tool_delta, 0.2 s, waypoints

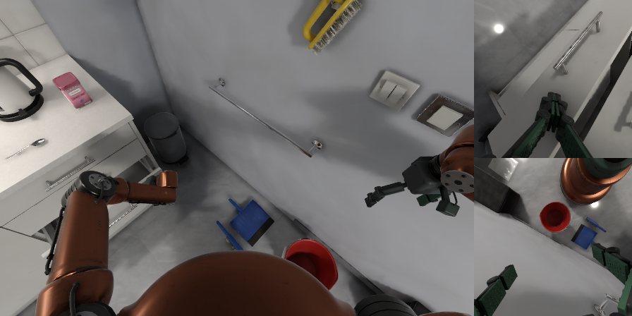R 444 601 237, -1 100 0, -100 -1 -2, 138. L -479 1048 468, -69 71 10, -70 -70 12, 0. Camera 1119, 0 84 54, 100 0 0

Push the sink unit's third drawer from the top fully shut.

R500500500500500500500 L460541538499499500500
